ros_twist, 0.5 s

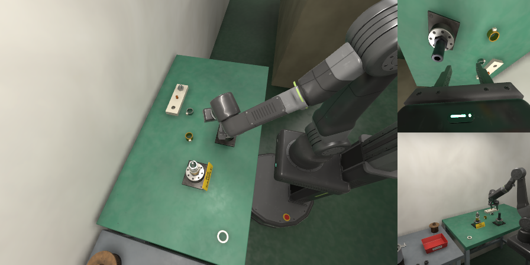R 497 -8 1025, 21 -37 -91, 91 41 4, 59. Base. Camera 416 417 1683, 17 -45 -88, -96 -26 -6

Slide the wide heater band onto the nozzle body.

twist: {linear: {x: 0.064, y: 0.026, z: -0.002}, angular: {x: -0.63, y: 0.37, z: 1.24}}
gripper: {position: 0.059}
cmd_vel: {linear: {x: 0.000, y: 0.000}, angular: {z: 0.000}}
